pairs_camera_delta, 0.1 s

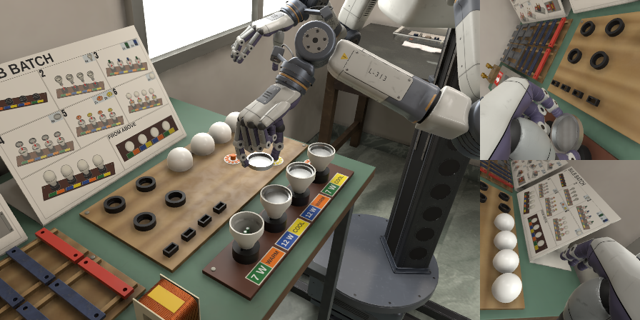R 47 -256 1066, -31 87 39, -83 -5 -55, 96, tips 15 -12 123, 21 106 124, 4 106 125, -13 107 122, -28 104 102. L 37 -6 763, 4 91 40, 91 -20 36, 30, tips 15 -16 124, 15 -77 125, 6 -45 64, -10 -41 58, -21 -41 52. Base. Camera 1358, 1 -84 -55

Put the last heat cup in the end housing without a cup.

R: position x=+0 y=+0 z=+0 thumb thumb_x=+0 thumb_y=+0 thumb_z=+0 | L: position x=-11 y=+21 z=-49 rotation rx=+0.0 ry=+0.1 rz=-0.1 grip=-15 thumb thumb_x=+1 thumb_y=-8 thumb_z=-1 index index_x=+1 index_y=+8 index_z=-1 middle middle_x=+0 middle_y=+0 middle_z=+0 ring ring_x=+0 ring_y=+0 ring_z=+0 little little_x=+1 little_y=+1 little_z=+0 | base forward=+0 left=+0 turn_left=+0.0
